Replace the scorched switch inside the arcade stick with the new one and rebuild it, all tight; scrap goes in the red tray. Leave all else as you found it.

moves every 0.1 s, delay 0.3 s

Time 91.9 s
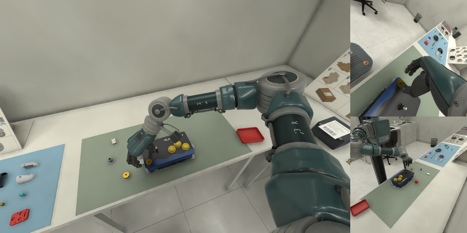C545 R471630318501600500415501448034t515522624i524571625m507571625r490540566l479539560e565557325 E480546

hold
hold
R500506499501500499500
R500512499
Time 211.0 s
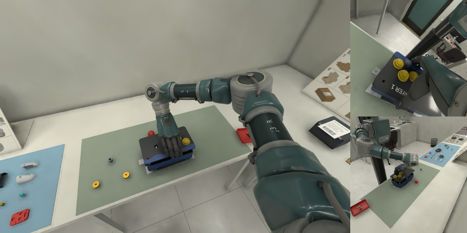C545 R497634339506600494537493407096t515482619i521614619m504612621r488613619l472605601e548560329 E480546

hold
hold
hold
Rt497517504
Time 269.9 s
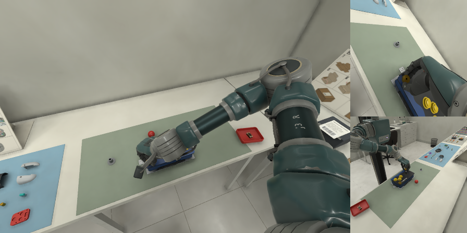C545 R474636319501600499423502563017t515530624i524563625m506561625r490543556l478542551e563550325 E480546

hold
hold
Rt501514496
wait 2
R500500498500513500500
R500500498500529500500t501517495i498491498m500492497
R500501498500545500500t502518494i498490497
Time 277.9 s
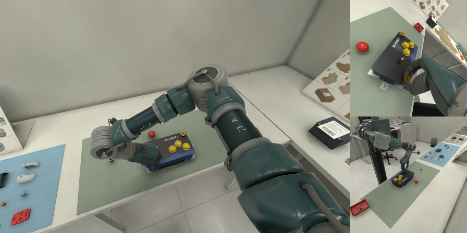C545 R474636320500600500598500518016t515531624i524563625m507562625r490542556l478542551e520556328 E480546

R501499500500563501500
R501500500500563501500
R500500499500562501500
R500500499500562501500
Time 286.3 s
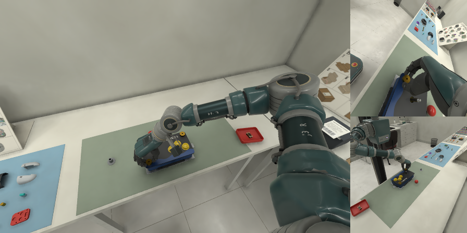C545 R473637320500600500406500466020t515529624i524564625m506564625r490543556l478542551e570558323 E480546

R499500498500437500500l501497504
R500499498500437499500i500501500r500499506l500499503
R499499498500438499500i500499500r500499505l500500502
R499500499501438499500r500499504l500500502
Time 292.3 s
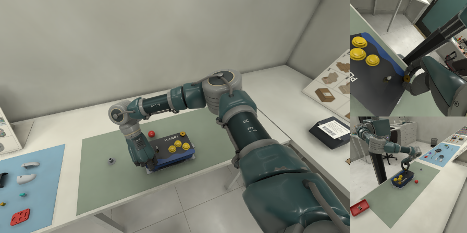C545 R474636320500600500554500416016t515531624i524562625m506562625r490543556l478541551e530560329 E480546

R500499499500527501500
R500499498500527501500
R500499498500528500500
R500499498500528500500
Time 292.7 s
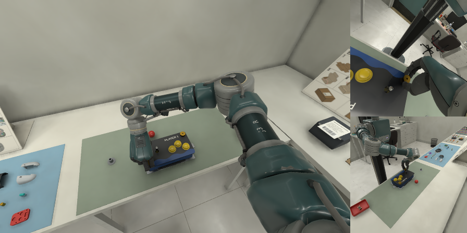C545 R474636320500600500519500402016t515531624i524563625m506562625r490543556l478541551e538561330 E480546

R500499499500527500500
R500499499500527500500
R499499499500527500500e522494496
R499499499501527501500
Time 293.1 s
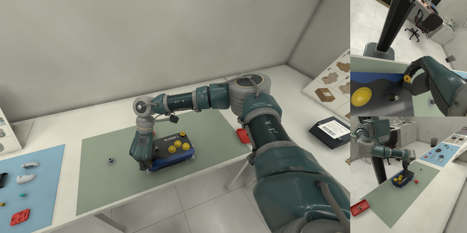C545 R474636319500600500480500402016t515531624i524562625m506562625r490543556l478541551e548562329 E480546

R499499498501527501500
R500499498500527500500
R500499499500527500500t509524491m499488495
R499499499500527500500
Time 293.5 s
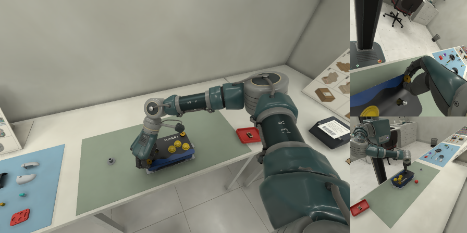C545 R474636319500600500445500416016t513531624i524562625m506563625r490543556l478541551e556560327 E480546

R499499499500523501500
R499499499500517501500
R499499499500510500500
hold
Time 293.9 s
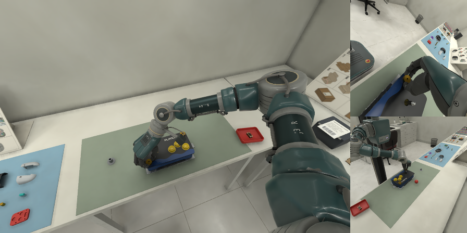C545 R474636319500600500418500442016t512532624i524562625m506563625r490543556l478541551e564557325 E480546

Rt511524491
R500499499501500500500
hold
hold
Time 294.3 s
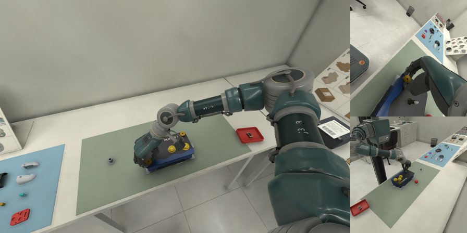C545 R473636319500600500412500452016t512532624i524562625m506563625r490543556l478541551e567556324 E480546

Rt509519494i498491497m500491496
Rt503506498i499497499m500497499
Rt500499500i500501500m500501500
R499498499t500499500i500501500m500501500
R499494499t501499500i500502500m500501500
R499489499t501498500i500502500m500502500
R497486499500496500500t501494500i500505500m500505500r500499501l500499501
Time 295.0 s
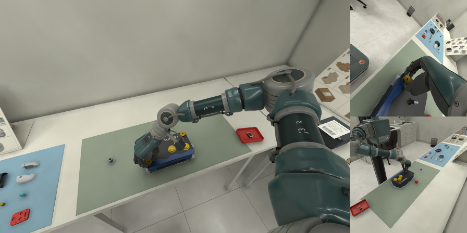C545 R474636319500600500412500452019t512530624i524563625m506565626r490543556l478541551e567555324 E480546

R494486499500490500500t501497500i500503500m500502500r500499502l501497503
R489490501500478499500t502498500i499502500m500501500r500498506l500498505
R484494502500466499500r500499504
R480499503500456500500l500500502
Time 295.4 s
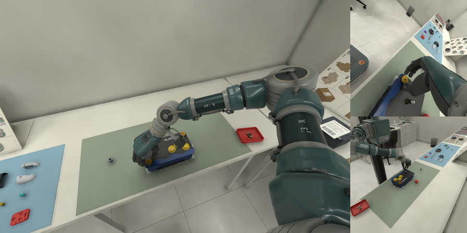C545 R473633320500600500413500451025t513527624i524566625m506568626r490543556l478541551e567554324 E480546

R479501503500451500500r500498503l500501503
R480502502500448500500r500498503
R482502502500447499500r500499503l501500502
R483502502500447499500l501500501
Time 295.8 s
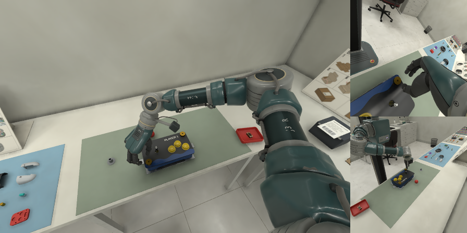C545 R468630321500600500442500419028t515525624i523568625m506569626r490541561l478539556e554557328 E480546

R484502502500448499500r500501501l501500501
R485502501501448500500r500501501l500500501
R486503502501447500500r500501501
R486503502501447500500e452494486
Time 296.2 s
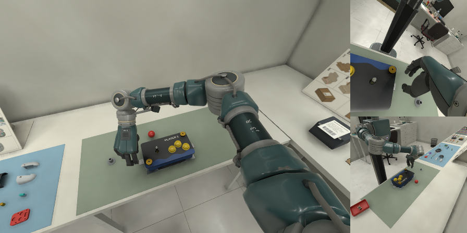C545 R460631322500600499512499401028t515525624i523568625m506569626r490539564l479539558e528561329 E480546

R486504502501447499500
R486504503501447500500e471502488
R487505502500447500500e483518491
R487506502500448500500e492525494
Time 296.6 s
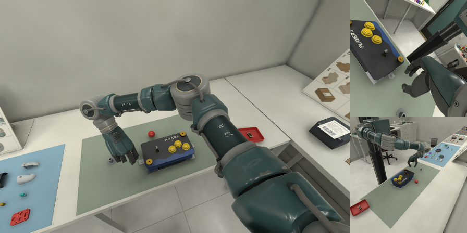C545 R454632324500600499576499435028t515525624i523568625m506569626r490540566l479539559e507560324 E480546

R486506502501448500500e498516497
R486506502501447500500e503511500
R486504502501447500500e507508502
R486505502500448501500e511501505
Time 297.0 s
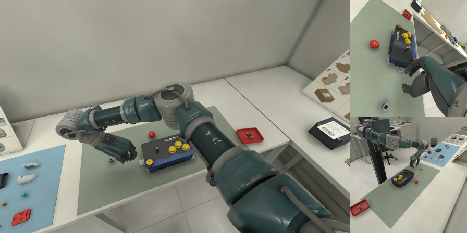C545 R449635325501600498600499504028t515525624i523568625m506569626r490540566l479539559e500565321 E480546

R484506502500448501500e513491507
R484507503500447500500
R483507502500448500500
R482507503500450500500
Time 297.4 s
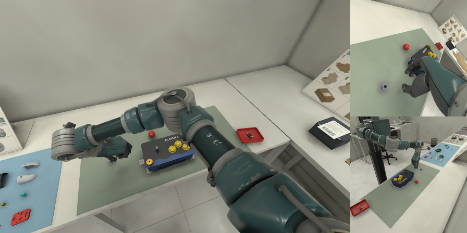C545 R443637326502600499570499571028t515525624i523568625m506569626r490540566l479539559e502567321 E480546

R482507503500454501500
R484506502500464501500
R488505502500475501500
R492503500499487500500
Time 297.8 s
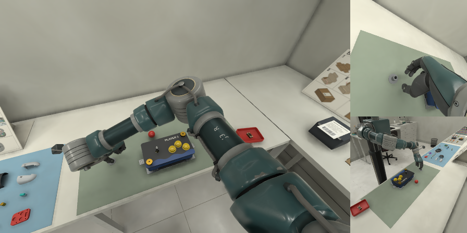C545 R436640328502600500504500600028t515525624i523568625m506569626r490540566l479539559e508561325 E480546

hold
hold
R500499499500500501500
hold
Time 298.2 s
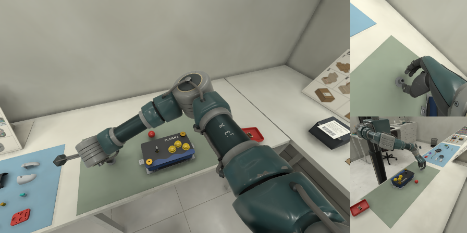C545 R431642329502600500466500594028t515525624i523568625m506569626r490540566l479539559e511559326 E480546

hold
R500508497
R500515495
R500516495
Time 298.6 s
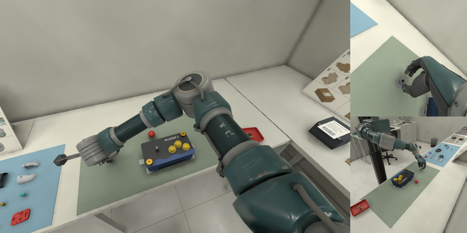C545 R430642329501600500465501594028t515525624i523568625m506569626r490540566l479539559e512559326 E480546

R500511498t500501501i500498500m500497500
R500506499t500503501i500496500m500494500
Rt500504500i500496500
Rt500506500i500495500m500494500
